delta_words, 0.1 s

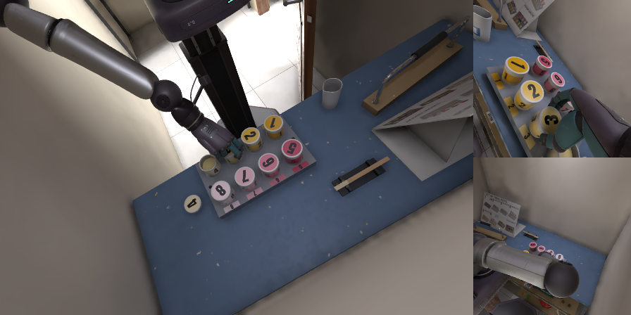R -179 605 318, 0 100 0, 81 0 -59, 50, tips 15 14 124, 24 79 125, 6 79 125, -10 42 56, -22 42 51. Base. Camera 697, -23 88 41, 97 25 0

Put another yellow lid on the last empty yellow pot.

R left 1 down 10 away 1 tipaway 0 close 15t503532492i498483497m500483495r500500500l501500500 B500500500
